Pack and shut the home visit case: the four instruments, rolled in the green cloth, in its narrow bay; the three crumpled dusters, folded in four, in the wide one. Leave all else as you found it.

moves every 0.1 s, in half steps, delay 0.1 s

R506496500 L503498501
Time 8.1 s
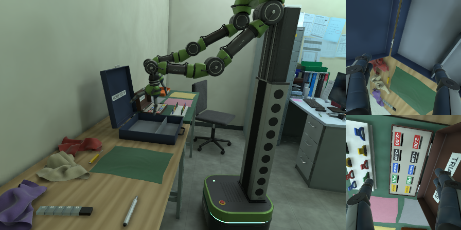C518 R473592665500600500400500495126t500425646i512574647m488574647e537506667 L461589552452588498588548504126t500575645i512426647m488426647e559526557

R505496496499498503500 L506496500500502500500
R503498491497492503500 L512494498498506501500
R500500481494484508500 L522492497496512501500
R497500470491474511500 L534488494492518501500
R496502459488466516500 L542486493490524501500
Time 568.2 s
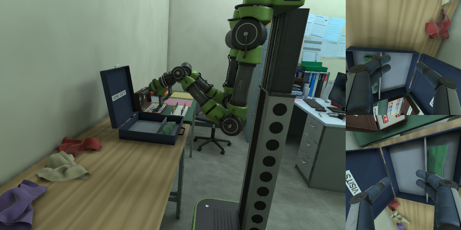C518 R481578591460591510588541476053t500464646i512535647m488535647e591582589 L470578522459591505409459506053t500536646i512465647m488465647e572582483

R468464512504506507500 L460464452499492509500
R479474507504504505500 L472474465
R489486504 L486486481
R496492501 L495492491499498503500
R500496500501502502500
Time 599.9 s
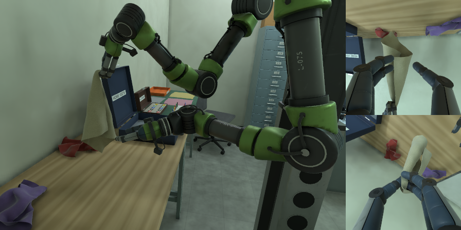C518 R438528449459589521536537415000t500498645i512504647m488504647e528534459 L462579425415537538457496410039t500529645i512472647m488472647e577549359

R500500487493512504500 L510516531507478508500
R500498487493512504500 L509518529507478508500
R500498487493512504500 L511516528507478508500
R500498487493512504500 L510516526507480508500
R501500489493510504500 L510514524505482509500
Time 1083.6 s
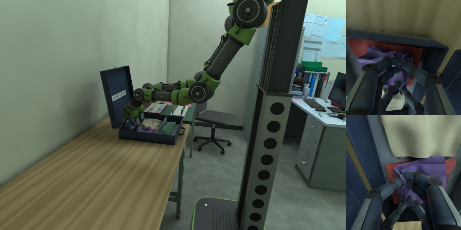C518 R447623568499600490599500485000t500494643i512508644m488507647e549550585 L444623548502599510401500515000t500506643i512488644m488491647e537551502

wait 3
Rt500523486i500486493m500478488 L502500499t500479488i500514494m500523488
Rt500509495i500496498m500491495 Lt500492495i500506498m500510494
Rt500492501i500507502m500507499 Lt500509501i500496501m500495498
Rt500486502i500511502m500512499 Lt500514502i500492502m500490499
R502500499t500483503i500512503m500513500 Lt500515503i500491502m500489500
Rt500488502
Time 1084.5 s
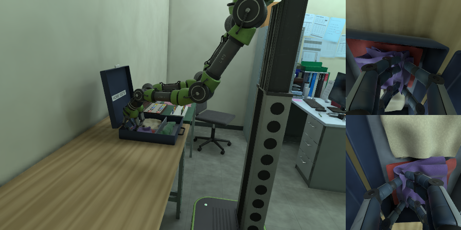C518 R447624568499600490599500485007t500488644i512513645m488512646e549550585 L444624548502599510401500515009t500513643i512486645m488488646e537551502

Rt500496501i500503501m500504501 Lt500504501m500496501
Lm500499500
Rm500499500 Lt500499500i500501500
Li500501500
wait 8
R503496501 L502496499
R503494501 L502494499
R502488499 L502490499
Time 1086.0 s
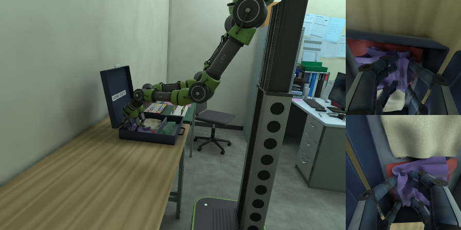C518 R447624568499600490599500485025t500478646i512520647m488520647e549550585 L444624548502599510401500515024t500521646i512480646m488480646e537551502

R500484500 L502486499
R500478500498500501500 L502480499
R503476501 L501474497
R505470503 L501468497503500501500
R508466506499502503500 L505464494
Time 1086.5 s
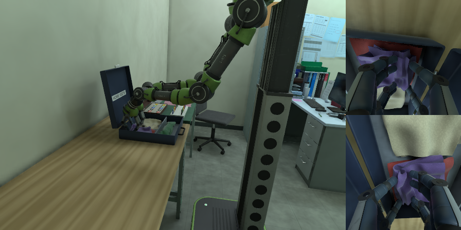C518 R447621568498599490599500485025t500478646i512520647m488520647e550551585 L444621548502599510401500515024t500521646i512480646m488480646e537552502

R515458508497502505500 L512458492505498503500
R523452512496504508500 L519452486506498505500
R530446514496504508500 L526448481506498506500
R534446514495504510500 L527446481507498508500
R531454513496504508500 L526454483506496506500
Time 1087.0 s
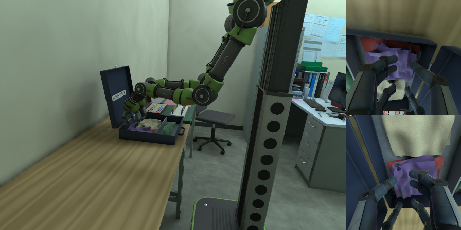C518 R449613570495599488598503483025t500478646i512520647m488520647e556554587 L446613546499599513401497514024t500521646i512480646m488480646e542554499

R526464511496504508500 L521464487506496505500
R517478507 L513478494503498503500
hold
L504496499
hold
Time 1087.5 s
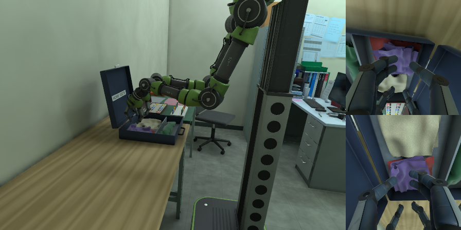C518 R454606572490598486598507480025t500478646i512520647m488520647e563556588 L449606544495599517401493512024t500521646i512480646m488480646e548557496

hold
hold
hold
L503504501498500501500t500509500i500491500m500492500
R504498501 L501508504497500499500t500517500i500483500m500483500
R507496502 L502518506492502496500t500522500i500478500m500478500
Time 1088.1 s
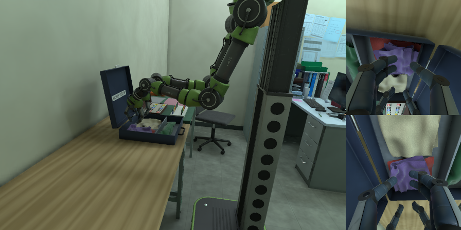C518 R454606572490598486598507480025t500478646i512520647m488520647e563556588 L449606544495599516401493513031t500525646i512477647m488477646e548557496

R509496503501500502500 L502526508489502493500
R512494505501502502500 L503532510487504493500
R513494507 L503534510487502493500
R514492506499502503500 L505530509490502495500t500501500
R514492506499502504500 L504526505492502496500
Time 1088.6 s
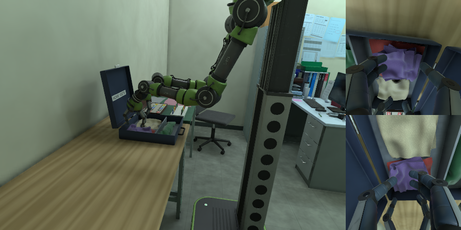C518 R456605573489598486598508480025t500478646i512520647m488520647e564557588 L450612545500600509401498515069t500544646i512458647m488457646e545555498

R514492504 L503518503
R514492506 L503516501497500499500
R514492504501502502500 L502514499
R514492506499502503500 L502514499497500499500
R514492506 L500512500
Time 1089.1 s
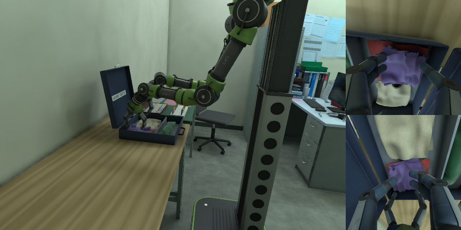C518 R458604574487598486597510478025t500478646i512520647m488520647e568558589 L450616546502600506401501515069t500544646i512457646m488457646e543554500

R514492506499502504500 L501512502
R514492504 L503510501
R511494503 L503510501
R509494501
R507496502 L502506499499500498500
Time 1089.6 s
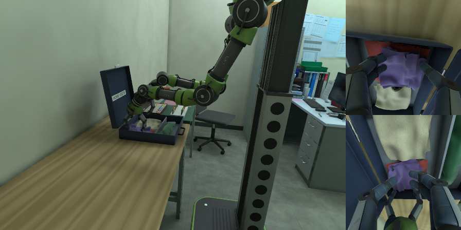C518 R460603575485598486597512477025t500478646i512520647m488520647e571559589 L450619546502600505401501515069t500544646i512457646m488457646e543554500

hold
R504498501
hold
hold
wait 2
L501498497
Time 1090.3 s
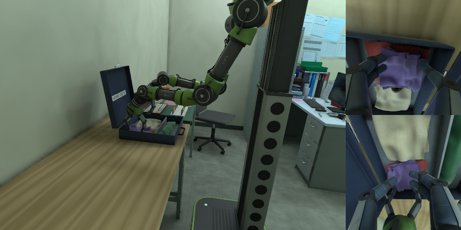C518 R461602575485598486597512477025t500478646i512520647m488520647e572559590 L450620546503600505401502515069t500544646i512457646m488457646e542554501

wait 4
L504502499
L504506499
L504512499
L502512499
L502514499
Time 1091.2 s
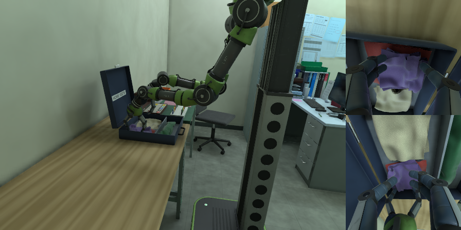C518 R461602575485598486597512477025t500478646i512520647m488520647e572559590 L450621546503600505401502515069t500544646i512457646m488457646e542554501

L502514499
L502514499
L502514499
L502514499
L502514499
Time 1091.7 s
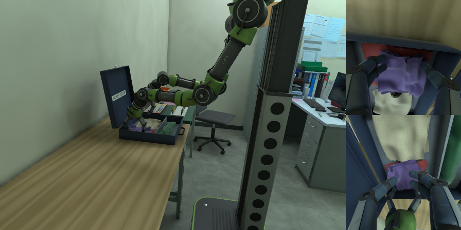C518 R461602575485598486597512477025t500478646i512520647m488520647e572559590 L450624546503600505401502515070t500544646i512457646m488457646e542554501

L502514499
L502512499
L502512499
L502510499
L502510499
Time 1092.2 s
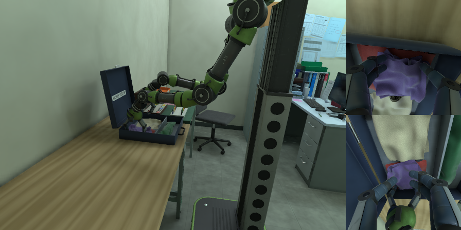C518 R461602575485598486597512477025t500478646i512520647m488520647e572559590 L450627546503600505401502515069t500544646i512457646m488457646e541553501

L502498499
hold
hold
hold
Lm500501501
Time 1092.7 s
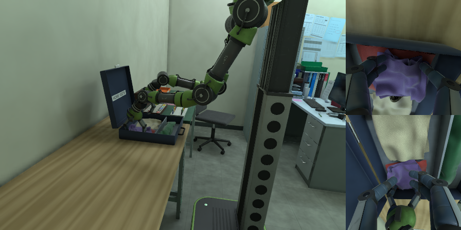C518 R461602575485598486597512477025t500478646i512520647m488520647e572559590 L450627546503600505401502515069t500544646i512457646m488457646e541553501

hold
hold
hold
L502502499
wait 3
Lm500500499
hold
hold
Lt500509499i500492500m500492500
L504502499t500518499i500486500m500483500
L506502498t500520498m500481499
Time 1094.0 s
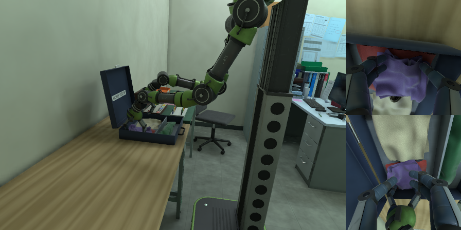C518 R461602575485598486597512477025t500478646i512520647m488520647e572559590 L450627546503600505401502515071t500545646i512456647m488456646e541553501

L508500498t500516499m500484499
L508500499t500510499m500489499
L510500499t500505500m500494499
L508502499t500495502i500503501m500503501
L508502499t500483503i500509501m500513502
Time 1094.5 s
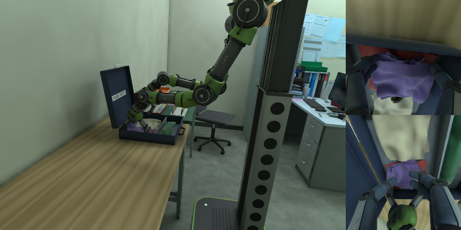C518 R461602575485598486597512477025t500478646i512520647m488520647e572559590 L451627546503600505401502515110t500567644i512444647m488435646e542554501

L508502499t500471502i500517501m500522503
L510502499t500464499i500524499m500528501
L512504498500500500500t500474498i500518499m500521500
Lt500483497i500514498m500517498
L508504498t500490497i500512498m500516497
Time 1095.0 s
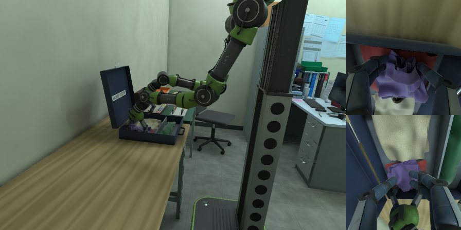C518 R461602575485598486597512477025t500478646i512520647m488520647e572559590 L452627546503600505401502515055t500534646i512465647m488458648e543554500

L506502498t500495499m500513498
L506500498t500498500i500505500
Li500503500m500505500
Lt500500501i500501501
Lt500500501m500502501
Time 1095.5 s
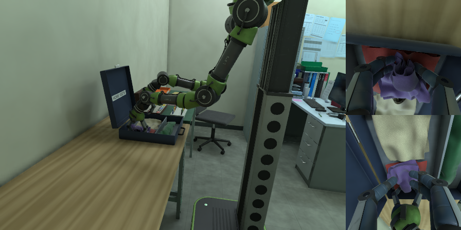C518 R461602575485598486597512477025t500478646i512520647m488520647e572559590 L453628545503600505401502515036t500527644i512476645m488471646e544555500

Lt500501501i500500501
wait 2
Lt500503500i500496500m500498500
L502502499t500510501i500488501m500491501
Lt500515500i500482500m500486500
Lt500515500i500483500m500486500
Lt500513500i500486500m500487500
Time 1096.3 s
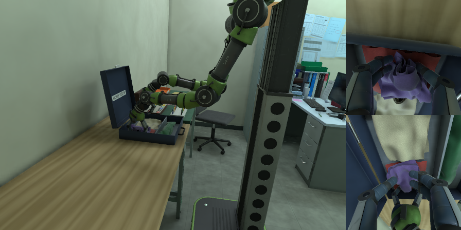C518 R461602575485598486597512477025t500478646i512520647m488520647e572559590 L453628545503600505401502515049t500534645i512468647m488467647e544555500

Lt500510500i500489500m500491500
Lt500508500m500493499
Lm500499500
Lt500498500i500501500m500502500
Lt500488500i500509500m500509500
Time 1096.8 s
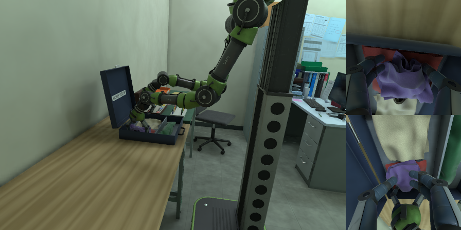C518 R461602575485598486597512477025t500478646i512520647m488520647e572559590 L454628545502600505401502515077t500547645i512453647m488453646e545555500

Lt500479498i500517499m500515499
Lt500475496i500520498m500518498
Lt500482497
Lt500491499i500510499m500509499
Li500506500m500506500
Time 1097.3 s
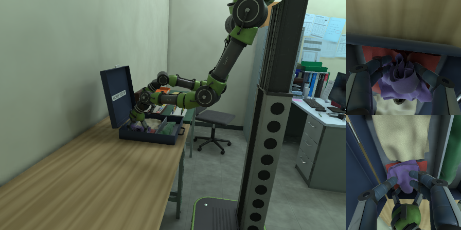C518 R461602575485598486597512477025t500478646i512520647m488520647e572559590 L454628545503600505401502515036t500524642i512470645m488470645e545555500

Lt500500502m500503501
Lt500501502i500502501
hold
Lt500501501
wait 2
Lt500520501
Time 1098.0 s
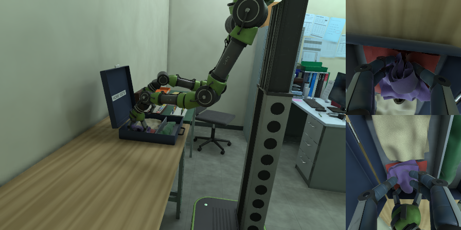C518 R461602575485598486597512477025t500478646i512520647m488520647e572559590 L454628545503600505401502515030t500523645i512475646m488475646e544555500

Lt500523501
hold
hold
hold
hold
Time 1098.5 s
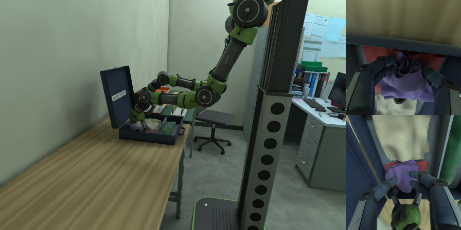C518 R461602575485598486597512477025t500478646i512520647m488520647e572559590 L454628545502600505401502515051t500543645i512476646m488475646e545555500

hold
hold
hold
hold
Lm500482501
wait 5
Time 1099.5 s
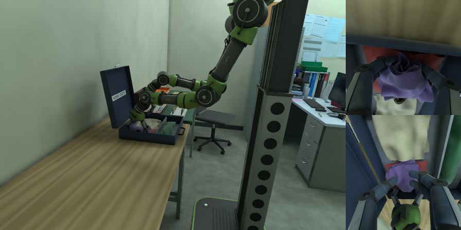C518 R461602575485598486597512477025t500478646i512520647m488520647e572559590 L454628545502600505401502515059t500544645i512476646m488458647e545555500

Lm500499500
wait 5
L502498499
L502496499
L502492499
L502490499
L502490499
L502492499
hold
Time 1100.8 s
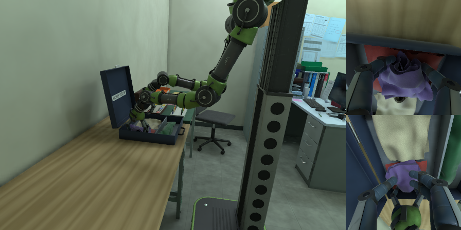C518 R461602575485598486597512477025t500478646i512520647m488520647e572559590 L454627545503600505401502515061t500545646i512476646m488458647e545555500

hold
L502496499
hold
hold
hold
